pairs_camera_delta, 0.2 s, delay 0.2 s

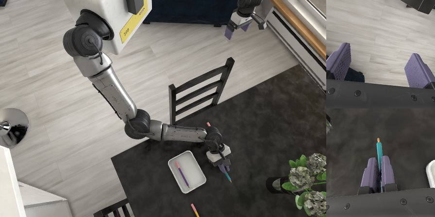R 280 275 933, 38 88 27, -89 43 -17, 8. L 354 -374 983, -2 47 88, -84 47 -27, 94. Base. Camera 1774, 1 -35 -94

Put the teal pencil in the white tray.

R: position x=-83 y=-7 z=-20 rotation rx=-0.1 ry=-0.1 rz=+0.0 grip=-8 | L: position x=-1 y=+0 z=+0
